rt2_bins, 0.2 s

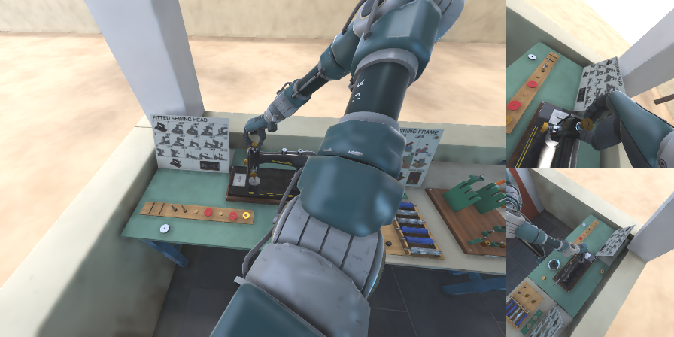R 382 -524 304, 0 -1 -100, 97 24 0, 17, tips 15 30 124, 23 63 125, 6 61 125, -10 40 59, -21 40 54. Base. Head -57 50. Camera 93 -72 796, 35 -53 -77, -84 -55 0

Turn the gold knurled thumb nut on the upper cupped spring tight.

0 128 128 128 129 129 44 249 128 128 128 128 128 128 128 128 128 128 128 128 128 129 127 128 128 128 128 128
